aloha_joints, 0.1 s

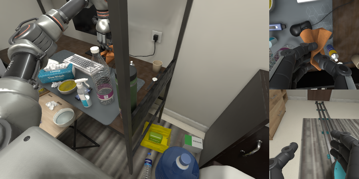R joints -43 83 -35 138 82 -79 -43, -76 -390 672, -90 16 -41, 11 98 14, 70, tips 0 -45 145, 23 43 146, 0 43 146, -23 43 146. L joints 93 51 -70 57 -101 110 -12, 636 476 990, 0 1 -100, 96 -27 -1, 2, tips 0 8 143, 23 -2 145, 0 -12 147, -23 -2 145. Torso joints 579. Base. Head 28 45. Camera 122 38 1312, 63 33 -71, 47 -88 0
[1.623, 0.890, -1.230, 0.994, -1.768, 1.912, -0.202, 0.02, 0.000, 0.008, 0.143, 0.023, -0.002, 0.145, 0.000, -0.012, 0.147, -0.023, -0.002, 0.145, -0.743, 1.449, -0.611, 2.413, 1.440, -1.386, -0.758, 0.55, 0.000, -0.045, 0.145, 0.023, 0.043, 0.146, 0.000, 0.043, 0.146, -0.023, 0.043, 0.146, 0.579, 0.000, 0.000, 0.000, 0.489, 0.784]

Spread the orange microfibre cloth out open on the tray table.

[1.623, 0.890, -1.230, 0.994, -1.768, 1.911, -0.203, 0.00, 0.000, 0.001, 0.140, 0.023, -0.001, 0.145, 0.000, -0.004, 0.144, -0.023, -0.002, 0.145, -0.743, 1.449, -0.612, 2.413, 1.439, -1.386, -0.757, 0.55, 0.000, -0.044, 0.145, 0.023, 0.043, 0.147, 0.000, 0.043, 0.147, -0.023, 0.043, 0.147, 0.579, 0.000, 0.000, 0.005, 0.487, 0.784]
